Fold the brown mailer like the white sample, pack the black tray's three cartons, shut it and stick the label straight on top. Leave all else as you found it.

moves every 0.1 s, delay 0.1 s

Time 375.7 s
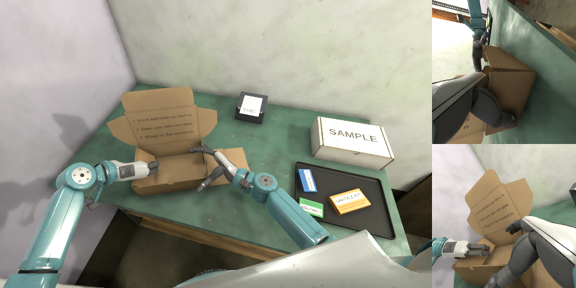C553 R484636333403522488485486598096t515473614i521610621m504614621e570613256 L440647340494577564401503487043t516482625i521420625m504428625e419607239 E485552

Rt500502501i500499501m500498501 L496501499t502473493i500517497m501507498
Rt500504502i500497501m500497501 L497501499t502472491i500518496m501509497
Rt501503502 L499500500t502475491i500517496m500510497
Rt501503502i500497502m500497502 L501499500500501499500t502479493i500514497m500509498
Rt501502501 Lt502479493
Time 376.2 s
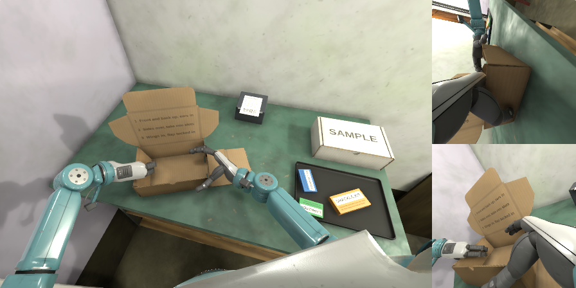C553 R485636333403522488484487598096t515476616i521607622m504610622e570613256 L439647340495577564401504488019t516468622i521433624m504435623e418607239 E485552

Rt500503501i500498502m500498502 Lt502477492i499513496m500508498
R500500500t500504502i500497502m500497502 L500500500t502475491i499514496m500509498
Ri500497501 Li499515496m500509497
R499500499t500503501i500496501m500497501 L500500499m501510497
Rt500504502i500496501m500497501 L499499498501500499500
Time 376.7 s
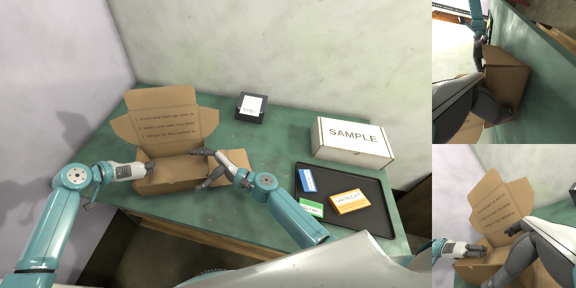C553 R485636333403522488484486598096t515481618i521600626m504607625e570613256 L438647340495577564401504488013t515465623i520437624m504438624e418607239 E485552

R499499499501500499500m500497501 L498499498501501498500t503476491i500513496m500510497
Rt501504502i500501500m500497501 L498500499501502498500
R499500500m500497500 L497500500500502498500m500510497
Rt500503501 L497499500500502497500t502480492i500509497
L497498499501503496500t501485494i500506498m501507497
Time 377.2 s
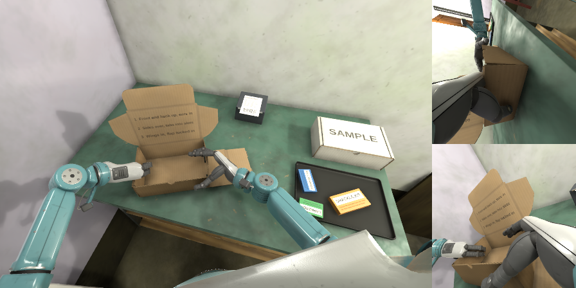C553 R485635333403523488484486598096t515485620i520598626m504602625e570613256 L437647339500577564401508491006t516462622i521441623m504441624e417606239 E485552

Rt500502501i500499500m500499500 L497498499501503496500t501487495i500504499m501506497
Rt500502501 L497499500501503497500
Rt500501501 L498499500501503497500m500506497
Rt500496499i501510497m500506499 Lt501485495i500507498m500509497
Rt500499501i501511497m500507499
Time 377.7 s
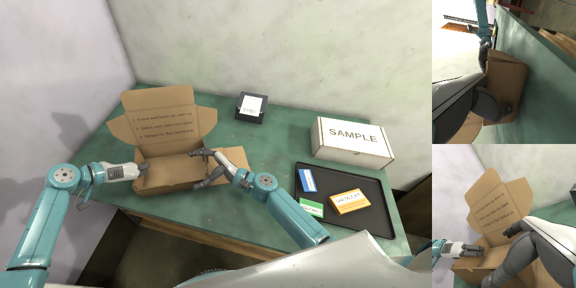C553 R484636333403523488484486598096t515486621i521599626m505602625e570613256 L436646339507575565401513495006t516462622i521440624m504441624e416605240 E485552

hold
hold
Li499507498m500510496
hold
hold
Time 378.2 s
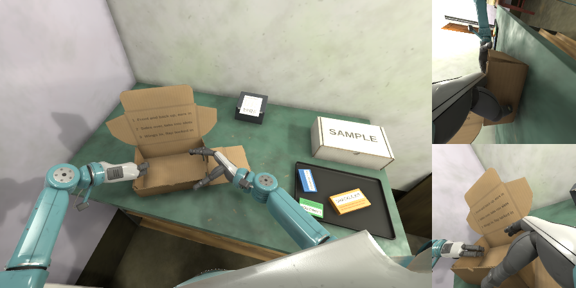C553 R484636333403523488484486598096t515485622i521607624m505608624e570613256 L436646339507575565401513495005t516461623i521441624m504442625e416605240 E485552

Lt501483493i500507497m500510495
Lt501480492i500509497m501511495
Lt502478490i499511496m501512494
R500499499 L500500499
Lt501486495i500506498m500510495
L500500499
hold
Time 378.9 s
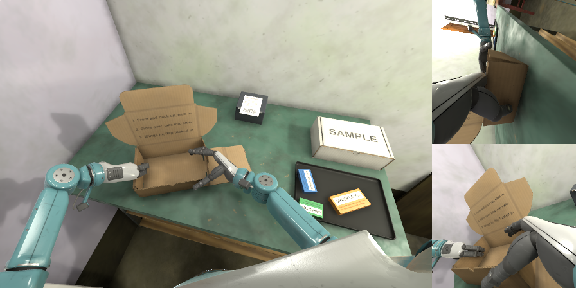C553 R484635332403523488484486598096t515486622i521607624m505608624e570613256 L436646339507575565401513495004t516461623i521442624m504442625e416605240 E485552

Li499505498
Lt500487495i499505498
R501495499t500499499i500502499m500502499 L501503500500497502500t500490497i500503499m500509496
R502489499 L503506501499494505500t500491497i500502499
R514487499 L503508501499494504500t500492497
R530490501 L502511501t500494498i499500500m501507497
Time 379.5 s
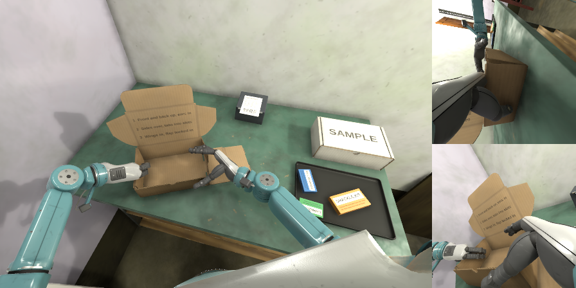C552 R487632332403523488484486598096t515485621i521606624m505610624e574612256 L436647339500576565401509489005t515462623i521441624m504442625e417606239 E485552

R542494505498500496500 L501514500t501493498m501507496
R544495508497500490500 L501517500t501492497i500501500
R542495509496500485500 L500518500t502490497i500503499m500503499
R539494511496500483500 L500517500t502490497
R534495513496500482500 L500516500i500501499
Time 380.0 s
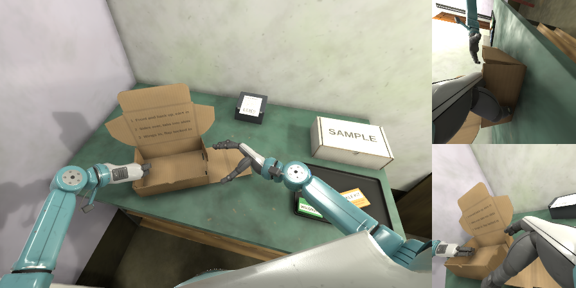C552 R509629336410541486482494598096t515485621i521606624m505610624e599601262 L436649340499577564401509487006t513463623i520442624m504443624e417606240 E485552

R530496514495500482500
R520498511496500487500 Lt503491497
R508499507498500494500
hold
R499500502
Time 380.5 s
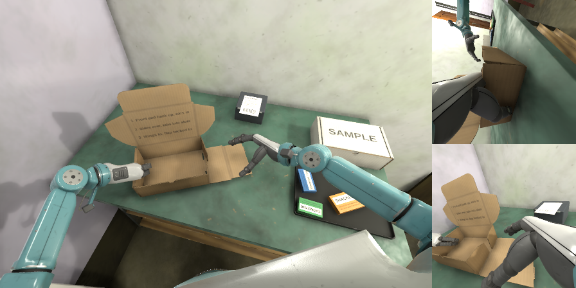C552 R518628339419556484482502598096t515485621i521606624m505610623e607593268 L436649340499578563401509487006t513463623i520442623m504443624e417606240 E485552

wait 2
R499501502
R498501503
hold
R499501503
hold
R499501502
hold
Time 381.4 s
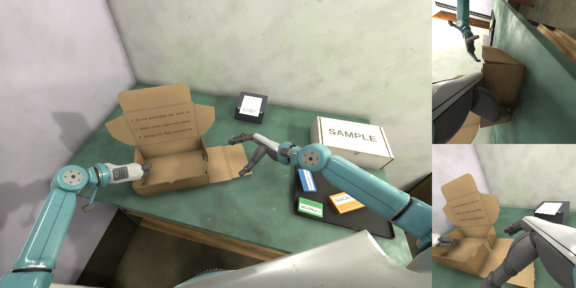C552 R518628340419556484482502598096t515485621i521606624m505610623e607593268 L436649340499578563401509487006t513463623i520442623m504443624e417606240 E485552

Re491510492
Re482519484
Re476523481
Re472522482
Re469521483
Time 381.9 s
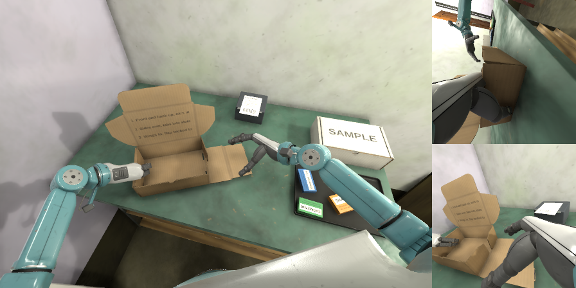C552 R518628340418556484482502598096t515485621i521607624m505610623e598602261 L436649340499578563401509487006t513463623i520442623m504443624e417606240 E485552

Re467520484
Re465518486
Re468514490
hold
hold
